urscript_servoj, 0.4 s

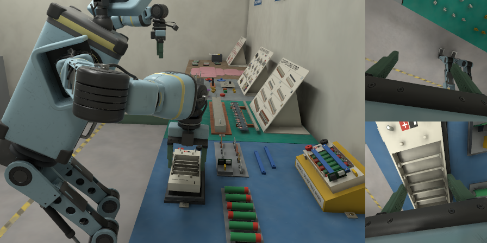R joints 134 79 -116 130 87 -81 -27, 367 -359 848, -4 0 -100, 97 -22 -4, 82. L joints 34 106 16 115 114 -101 29, 365 446 1071, 0 0 -100, 0 -100 0, 110. Torso joints 375. Base. Camera 220 -1155 1257, 16 93 -32, 99 -16 2
servoj([2.3405, 1.3739, -2.0248, 2.2626, 1.5140, -1.4108, -0.4660]) # right
rq_move(64) # right
servoj([0.5892, 1.8561, 0.2850, 2.0122, 1.9902, -1.7631, 0.5126]) # left
rq_move(0) # left
set_torso([0.375])
set_base([0.000, 0.000, 0.0000])

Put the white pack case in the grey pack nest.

servoj([2.3247, 1.3645, -2.0272, 2.2603, 1.5024, -1.3849, -0.4562]) # right
rq_move(72) # right
servoj([0.5902, 1.8554, 0.2848, 2.0129, 1.9901, -1.7638, 0.5132]) # left
